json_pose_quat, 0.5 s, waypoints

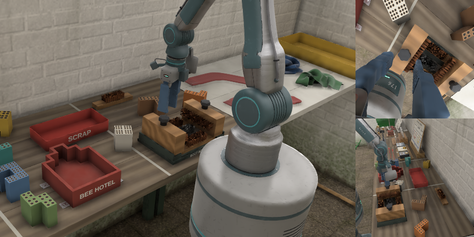R 394 -3 177, 0 0 -100, 36 -93 0, 50. Base. Camera -560 900 843, 62 -62 -48, -66 -75 11
{"arm": {"position": [0.394, -0.003, 0.177], "rotation": [0.002, 0.984, 0.181, -0.002], "gripper": 0.050}, "base": [0.000, 0.000, 0.000]}

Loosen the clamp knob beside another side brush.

{"arm": {"position": [0.395, 0.002, 0.166], "rotation": [-0.001, 0.994, 0.109, 0.000]}}
